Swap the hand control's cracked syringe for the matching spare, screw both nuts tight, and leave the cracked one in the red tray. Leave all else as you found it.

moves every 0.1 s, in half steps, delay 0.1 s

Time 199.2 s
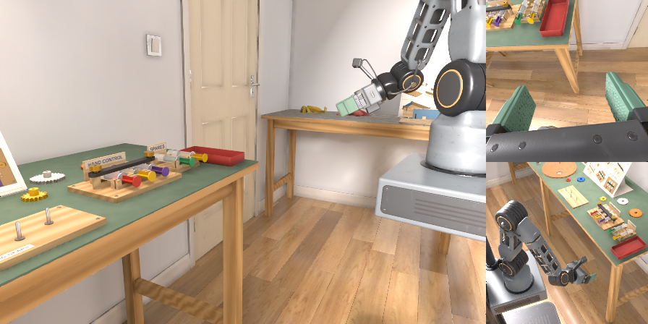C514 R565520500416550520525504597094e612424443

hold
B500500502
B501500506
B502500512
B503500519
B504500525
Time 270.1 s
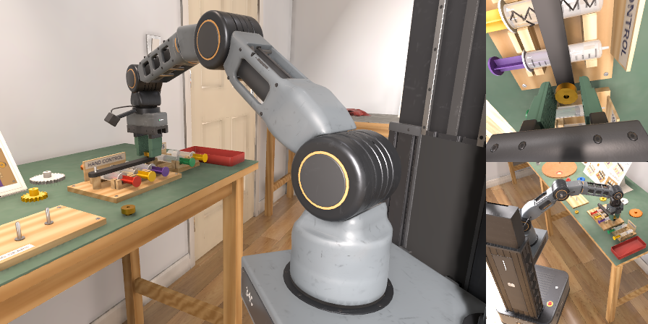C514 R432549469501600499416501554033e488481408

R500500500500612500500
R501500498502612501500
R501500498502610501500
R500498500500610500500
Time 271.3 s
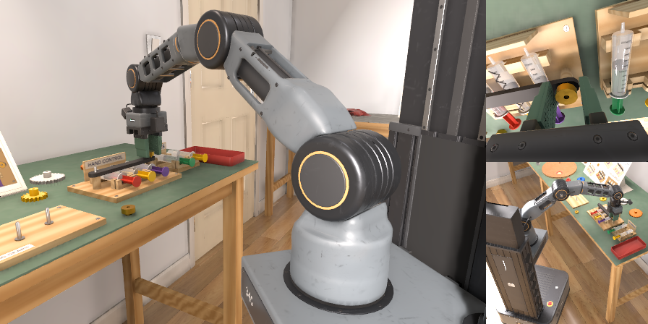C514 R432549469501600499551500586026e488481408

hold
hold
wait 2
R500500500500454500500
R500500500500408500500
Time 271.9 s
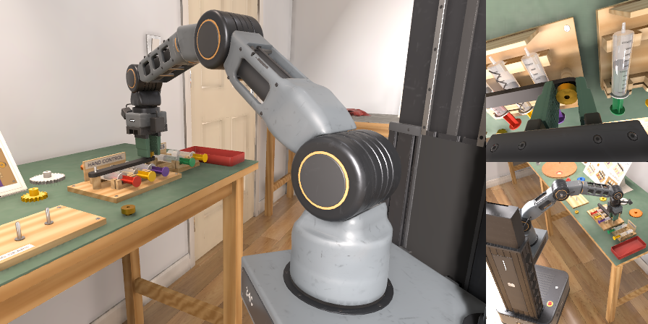C514 R432549469501600499548500588026e488481408

R500500500500390500500
R500500500500388500500
R500500500500390500500
R499500502500390500500
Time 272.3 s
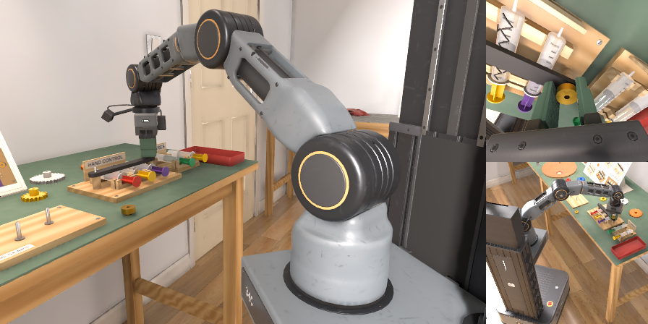C514 R432549469501600500469501595026e488481408

R499500502500388500500
R499500502500390500500
R499500502500390500500
R499500502500390500500
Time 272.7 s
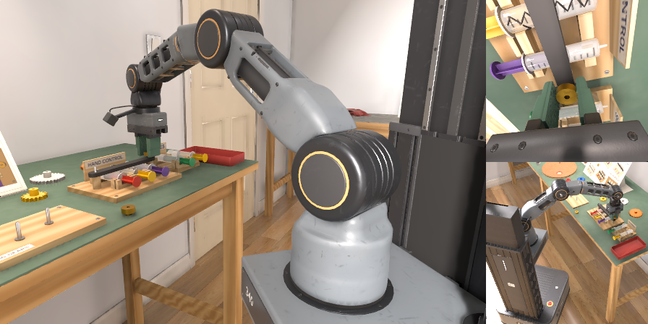C514 R432549468501600500409501542026e488481408

R499500502500390500500
R499500502500388500500
R499500502500390500500
R499500502500390500500
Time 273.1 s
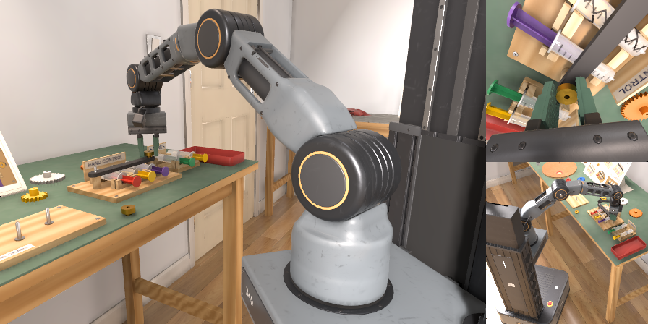C514 R432549468500600500412500453026e488481408

R499500502500390500500
R499500502501390498500
R499500502501388498500
R499500502500390500500
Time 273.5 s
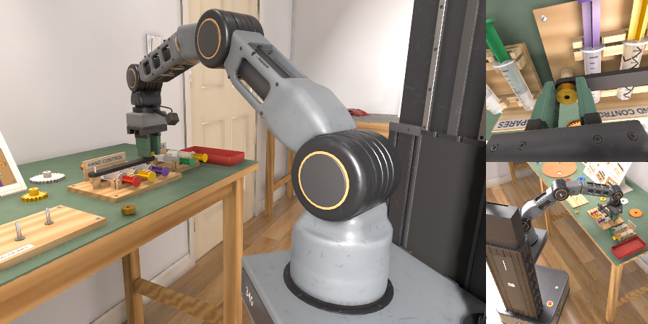C514 R432549469501600499475500403026e488481408

R499500502500390500500
R499500502500390500500
R499500502500388500500
R499500502500388500500
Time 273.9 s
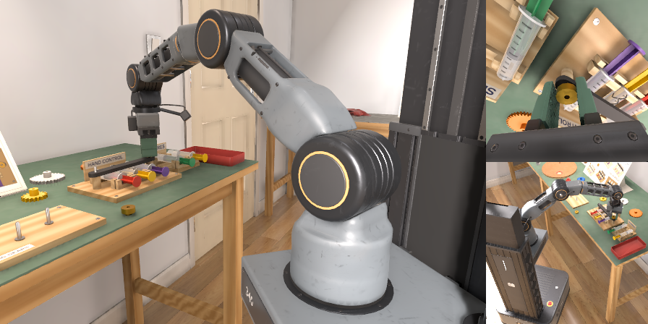C514 R432549469501600499545499411026e488481408

R500500500500390500500
R500500500500390500500
R500500500500388500500
R500500500500390500500
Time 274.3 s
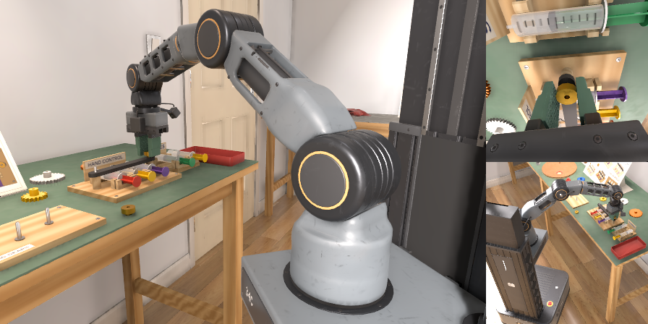C514 R432549469501600499596499471026e488481408

R500500500500388500500
R500500500500396500510
R500500500500434500508
R500500500500474500500
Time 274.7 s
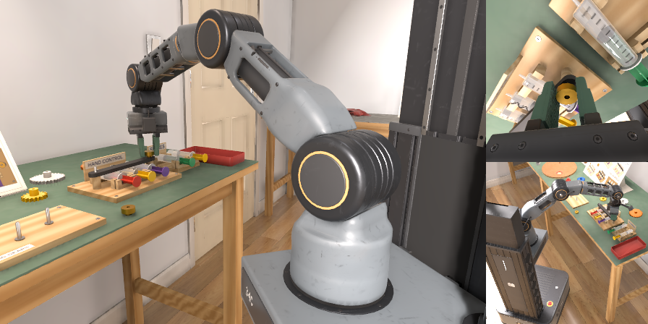C514 R432549469501600499589500546026e488481408

hold
hold
hold
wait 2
R500500500500546500500
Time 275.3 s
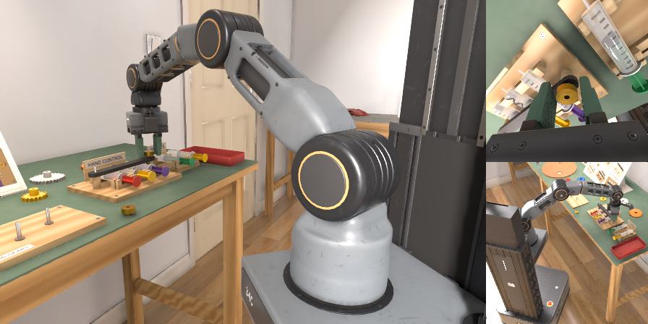C514 R432549469501600499587500550034e488481408

R500500500500592500500
R500500500500610500500
R500500500500610500500
R500500500500612500500
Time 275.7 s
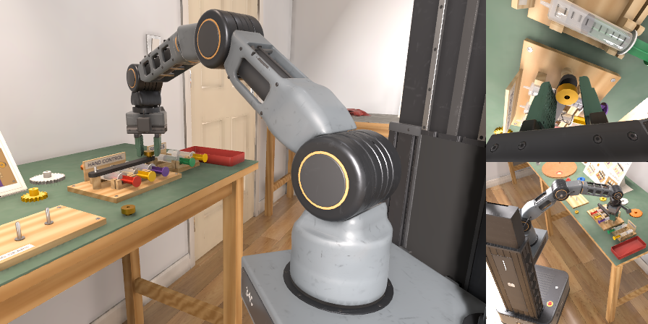C514 R432549469501600499600499499034e488481408

R500500500500612500500
R500500500500612500500
R500498500500612500500
R500498500500612500500
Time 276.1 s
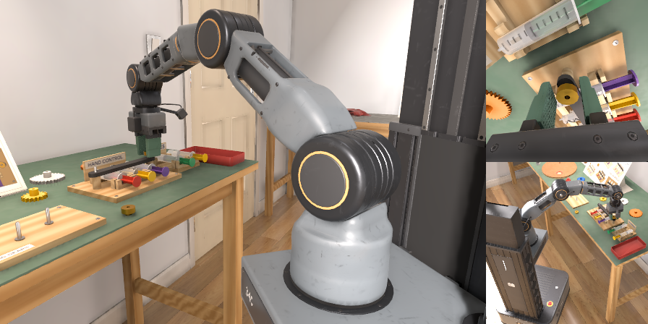C514 R432549469500600500567499426034e488481408

R500500500500610500500
R500500500500610500500
R500500500500610500500
R500500500500612500500
